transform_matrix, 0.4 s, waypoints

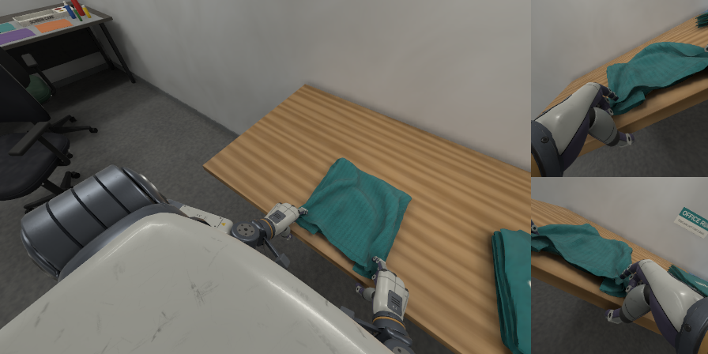R 367 -108 2, 41 27 -87, 91 1 43, 47, tips 15 5 125, 15 91 125, 6 44 74, -10 40 66, -21 39 60. L 366 123 1, 39 -25 -89, -92 -1 -40, 51, tips 15 -3 125, 15 -95 125, 6 -43 74, -10 -40 66, -21 -39 59. Base. Head 39 54. Camera 107 46 610, 46 37 -81, 63 -78 0
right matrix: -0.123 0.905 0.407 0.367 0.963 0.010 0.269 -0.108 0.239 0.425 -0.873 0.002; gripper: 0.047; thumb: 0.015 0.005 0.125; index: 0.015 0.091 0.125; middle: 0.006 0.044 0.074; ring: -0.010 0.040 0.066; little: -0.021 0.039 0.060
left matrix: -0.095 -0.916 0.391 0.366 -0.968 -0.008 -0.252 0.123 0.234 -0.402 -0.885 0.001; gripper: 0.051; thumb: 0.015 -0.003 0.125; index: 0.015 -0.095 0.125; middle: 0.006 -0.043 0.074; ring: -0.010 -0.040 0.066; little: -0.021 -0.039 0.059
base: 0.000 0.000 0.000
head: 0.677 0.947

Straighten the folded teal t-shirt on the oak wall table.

right matrix: -0.138 0.877 0.460 0.359 0.965 0.014 0.263 -0.109 0.224 0.480 -0.848 0.001; gripper: 0.037; thumb: 0.015 0.012 0.125; index: 0.015 0.080 0.125; middle: 0.006 0.044 0.073; ring: -0.010 0.040 0.065; little: -0.021 0.039 0.058
left matrix: -0.108 -0.889 0.445 0.358 -0.967 -0.010 -0.256 0.124 0.232 -0.458 -0.858 -0.001; gripper: 0.044; thumb: 0.015 -0.008 0.124; index: 0.015 -0.088 0.125; middle: 0.005 -0.043 0.075
